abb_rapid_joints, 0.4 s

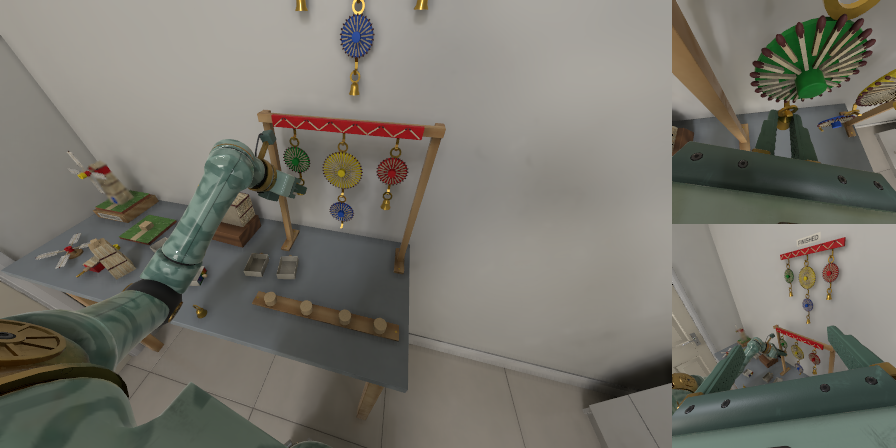R joints 101 49 -22 130 -110 81 10, 340 -114 665, 54 84 -8, 84 -53 9, 110. L joints 33 36 -1 117 71 -102 -139, 570 332 256, 75 -13 -64, -17 -99 1, 17. Torso joints 321. Base. Head 24 42. Camera 149 34 584, 68 30 -67, 41 -91 0
T_ROB_R: MoveAbsJ [101.2,48.6,-21.9,129.7,-110.0,80.8,9.7], vmax, fine, tool0;
T_ROB_R: g_MoveTo 110.0;
T_ROB_L: MoveAbsJ [32.6,36.3,-1.3,116.5,71.0,-101.9,-138.6], vmax, fine, tool0;
T_ROB_L: g_MoveTo 17.4;
Set_torso [321.4];
Set_base [0.0,0.0,0.0];
Set_head [24.1,41.9];

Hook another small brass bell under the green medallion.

T_ROB_L: MoveAbsJ [32.1,36.1,-1.3,116.3,70.3,-101.1,-139.2], vmax, fine, tool0;
T_ROB_L: g_MoveTo 13.1;
